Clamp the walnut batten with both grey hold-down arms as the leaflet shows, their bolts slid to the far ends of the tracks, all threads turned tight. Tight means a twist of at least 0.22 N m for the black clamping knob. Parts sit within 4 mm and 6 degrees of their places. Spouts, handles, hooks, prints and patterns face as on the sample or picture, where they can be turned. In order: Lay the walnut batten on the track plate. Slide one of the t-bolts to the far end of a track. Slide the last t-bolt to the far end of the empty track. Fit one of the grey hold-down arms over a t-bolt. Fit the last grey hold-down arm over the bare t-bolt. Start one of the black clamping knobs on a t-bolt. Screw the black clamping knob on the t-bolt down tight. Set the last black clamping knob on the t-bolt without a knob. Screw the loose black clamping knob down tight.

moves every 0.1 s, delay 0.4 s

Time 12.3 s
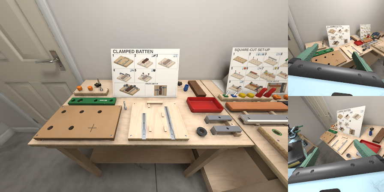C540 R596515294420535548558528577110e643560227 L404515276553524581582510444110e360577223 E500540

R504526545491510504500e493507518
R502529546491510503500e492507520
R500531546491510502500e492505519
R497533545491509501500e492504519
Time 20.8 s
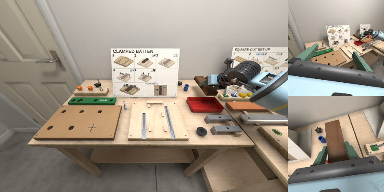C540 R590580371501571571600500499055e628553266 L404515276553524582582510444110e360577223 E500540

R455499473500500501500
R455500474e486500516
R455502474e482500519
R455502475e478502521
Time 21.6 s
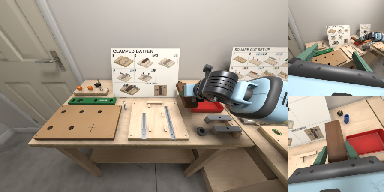C540 R552578346501571571600500498055e621554273 L404515276553524581582510444110e360577223 E500540

R455507478e462501521
R458506480e464489520
R467504484499499500500e472482515
R477503489e481482510
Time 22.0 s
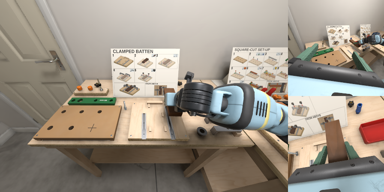C540 R531580336501571571600501498055e608557284 L404515276553524582582510444110e360577223 E500540

R489501495
R497501498
hold
hold
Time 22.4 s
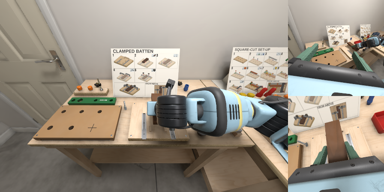C540 R515582328500571571600500499055e593553292 L404515276553524582582509444110e360577223 E500540

R502506498
R503513496
R504516496
R503515497
R502512498
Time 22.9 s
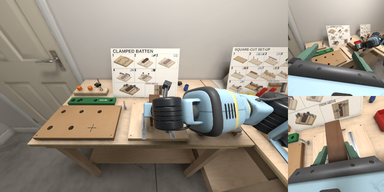C540 R513583327500571570600500500055e590551293 L404515276553524581582510444110e360577223 E500540

R501510499
R500510499
R500511499
R500509500
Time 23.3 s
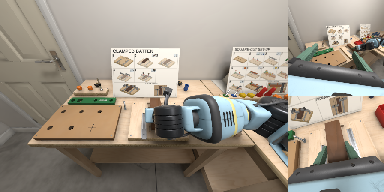C540 R515589325500571570600500500055e592555292 L404515276553524581582510444110e360577223 E500540

hold
hold
R500508498497500499500
R500506496
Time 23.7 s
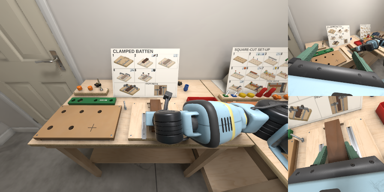C540 R515592325500570572600501500055e592557292 L404515276553524582582510444110e360577223 E500540

hold
hold
hold
R500502497e499492501
R500498498498500498500e499486503
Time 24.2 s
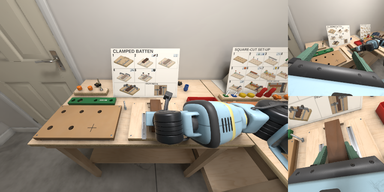C540 R515592325500570572600501499056e592557292 L404515276553524581582509444110e360577223 E500540

R500495500
hold
hold
hold
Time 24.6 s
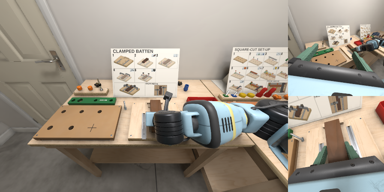C540 R515592324500571570600500499056e592556292 L404515276553524582582510444110e360577223 E500540

hold
R500500500500499501500
R500502501500499502500
R500504501
R501505500
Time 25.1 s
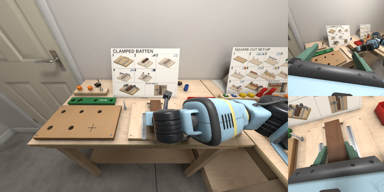C540 R515591324501571570600499499055e591553293 L404515276553524581582510444110e360577223 E500540

R500505500
R500505500
R500505500
R500504500
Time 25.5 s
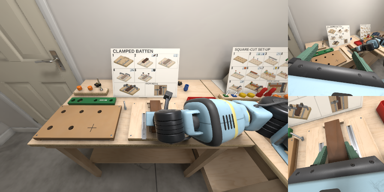C540 R515592324499571570600501500055e593554292 L404515276553524581582510444110e360577223 E500540

R500499500
hold
R500499500
hold
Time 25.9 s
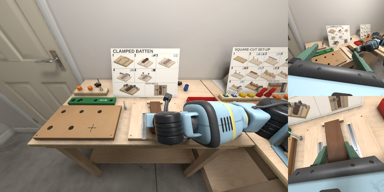C540 R515594324500572570600500500055e593555292 L404515276553524582582510444110e360577223 E500540

hold
hold
R500500500500500500517
hold
